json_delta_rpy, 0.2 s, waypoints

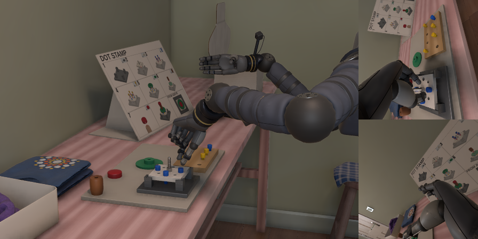R 596 -226 260, 14 99 6, 99 -14 -3, 96, tips 15 -12 123, 21 106 124, 4 106 125, -13 107 122, -28 104 102. L 490 319 94, 33 24 -91, -63 78 -3, 10, tips 15 -28 125, 15 -64 126, 7 -43 72, -10 -41 64, -21 -39 59. Base. Camera -49 1543 562, 39 -88 -26, -91 -41 0

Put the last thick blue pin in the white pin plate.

{"right": {"position": {"x": 0.2, "y": -0.3, "z": -0.2}}, "left": {"position": {"x": 2.6, "y": -29.9, "z": 15.9}, "rotation": {"roll": 0.0, "pitch": 0.0, "yaw": -3.5}, "grip": 0.09, "thumb": {"thumb_x": -0.4, "thumb_y": -1.5, "thumb_z": 0.0}, "index": {"index_x": -0.2, "index_y": -0.3, "index_z": -0.1}, "middle": {"middle_x": 0.0, "middle_y": 0.0, "middle_z": 2.0}, "ring": {"ring_x": 0.0, "ring_y": 1.0, "ring_z": 1.0}, "little": {"little_x": 0.5, "little_y": 0.0, "little_z": 0.7}}, "base": {"forward": 0.1, "left": 0.0, "turn_left": 0.0}}
